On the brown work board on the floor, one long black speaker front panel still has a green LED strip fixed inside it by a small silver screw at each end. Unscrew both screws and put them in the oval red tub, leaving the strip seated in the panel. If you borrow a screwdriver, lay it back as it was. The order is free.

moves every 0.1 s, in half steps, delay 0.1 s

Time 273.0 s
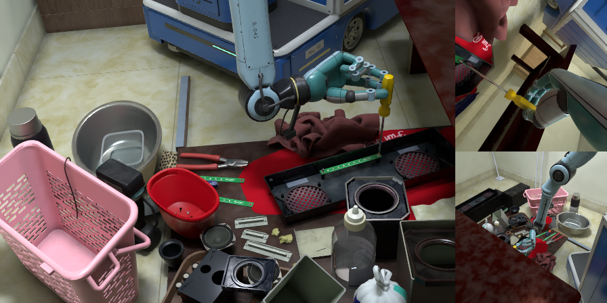C541 R563694518592498460540503591016t518539648i528573649m507573649r488552566l474549561e494587545

R504500509500548500500
R504500509500548500500
R505500507500546500500
R506500508500546500500
R506500508500548500500
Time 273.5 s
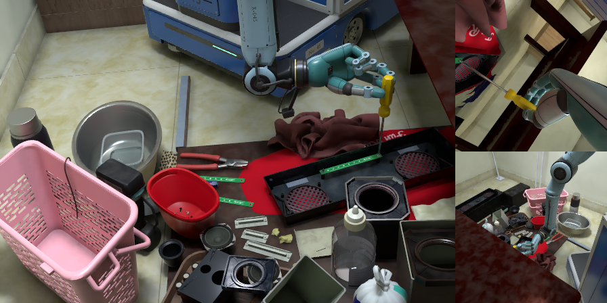C541 R563694518572499431569503572016t518539648i528573649m507573649r488552566l474549561e498582549

R508500508500548500500
R509500505500548500500
R509498505498548501500
R509500505497548499500
R509500505497548499500
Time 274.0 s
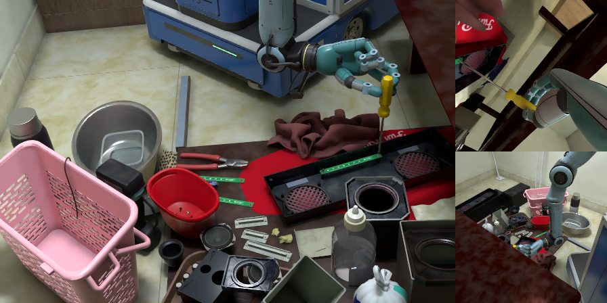C541 R564694518543500410590504543016t518539648i528573649m507573649r488552566l474549561e510580555

R509500505499548498500
R510498502500548500500
R510498502500548500500
R510498504498548501500
R512500503498548501500
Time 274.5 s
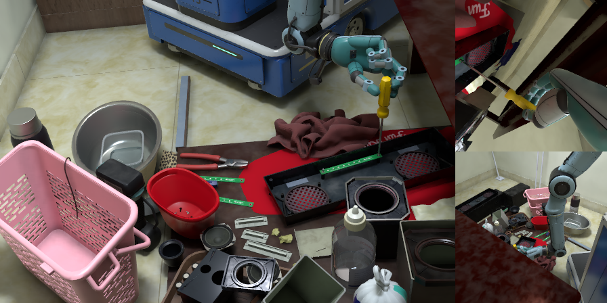C541 R564694518506499400600504506016t518539648i528573649m507573649r488552566l474549561e533580569

R512500502497548499500
R511498500499550498500
R511498500499550498500
R513500499500548500500
R512500502500536500500
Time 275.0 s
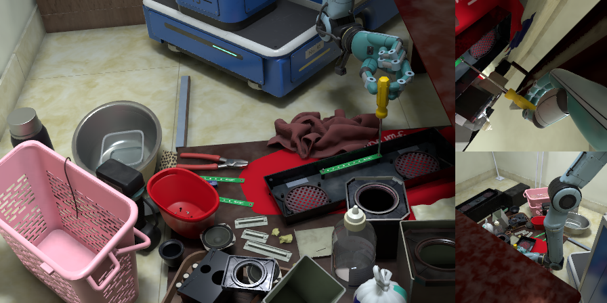C541 R564694517474499403597503474016t518539648i528573649m507573649r488552566l474549561e547581580

hold
hold
R504500498500504500500
hold
hold
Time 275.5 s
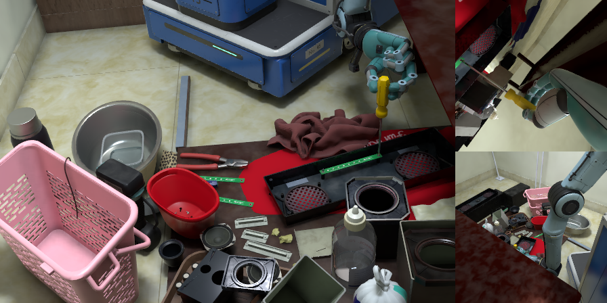C541 R564694518462499407592504462016t518539648i528573649m507573649r488552566l474549561e554581586

R500504500
R500506500500496500500
R496506502500480500500
R491506504500460500500
R487506505500446500500
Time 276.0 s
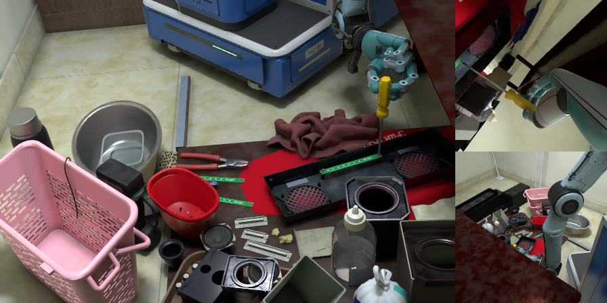C541 R565694517468499405595503468016t517539648i528573649m507573649r488552566l474549561e553581585

R484506504502440499500
R484506504502438499500
R484506503502438499500
R484506503500438500500
R484506503500438500500
